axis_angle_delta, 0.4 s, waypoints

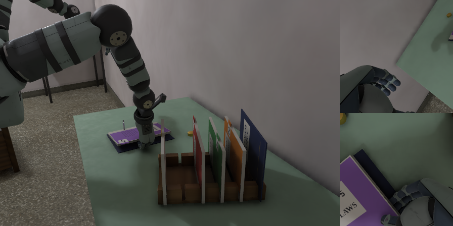R 488 -29 31, 3 83 -56, 4 -56 -83, 19, tips 13 24 105, 18 56 105, 4 55 106, -11 57 102. L 466 402 278, -1 1 -100, -96 26 1, 50, tips 13 -8 105, 18 -70 105, 3 -71 105, -10 -71 102. Base. Camera 171 -893 488, 41 83 -37, 89 -46 -4

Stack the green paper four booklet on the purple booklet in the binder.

right position: 0.0 -3.9 3.7; rotation: -0.99 -0.06 0.14 6.5; gripper: 1.8; thumb: 0.0 -0.1 0.0; index: 0.0 -0.1 0.0; middle: 0.0 0.0 0.0; ring: 0.0 -0.1 0.1
left position: 0.0 0.0 0.0; gripper: 5.0; thumb: 0.0 0.0 0.0; index: 0.0 0.0 0.0; middle: 0.0 0.0 0.0; ring: 0.0 0.0 0.0
base: 0.0 0.0 0.0
